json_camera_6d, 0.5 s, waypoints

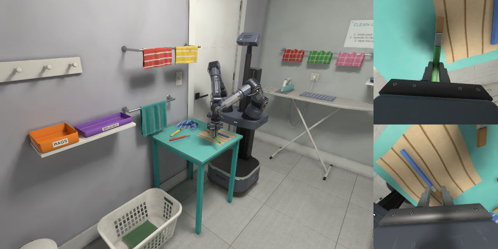R 238 10 1773, -1 92 40, -97 9 -23, 28. L 209 94 1588, -1 91 41, 92 -15 37, 15. Base. Camera 796, 1 -92 -40
{"right": {"position": [0.238, 0.010, 1.773], "rotation": [0.248, 0.388, -0.888, -0.969, 0.092, -0.231], "gripper": 0.028}, "left": {"position": [0.209, 0.094, 1.588], "rotation": [-0.402, -0.377, 0.834, 0.915, -0.154, 0.372], "gripper": 0.015}, "base": [0.000, 0.000, 0.000]}

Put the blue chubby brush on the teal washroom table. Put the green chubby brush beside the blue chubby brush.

{"right": {"position": [0.080, -0.006, 1.776], "rotation": [-0.278, 0.386, -0.880, -0.960, -0.119, 0.252], "gripper": 0.031}, "left": {"position": [0.245, 0.064, 1.657], "rotation": [-0.556, -0.338, 0.759, 0.831, -0.215, 0.513], "gripper": 0.013}, "base": [0.000, 0.000, 0.000]}
